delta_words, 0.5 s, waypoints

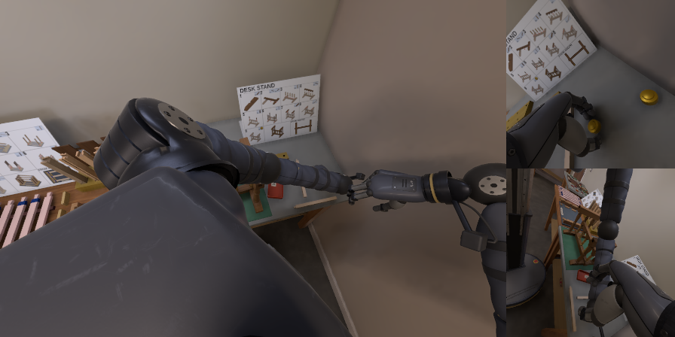R 298 475 154, -2 100 1, -92 -3 39, 47, tips 15 16 124, 23 78 125, 6 78 125, -10 40 66, -21 39 59. L 299 789 373, 0 100 2, 25 2 -97, 38, tips 14 -20 124, 24 -73 125, 6 -73 126, -10 -40 66, -22 -39 60. Base. Head 54 61. Camera 801, 0 88 48, 100 0 0

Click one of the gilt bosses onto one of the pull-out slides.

R right 0 close 1t501500500m500500500r500500500l500500499 L left 1 down 2 tipaway 0 close 10t501495501i500504501m500506500r500500499l501500499
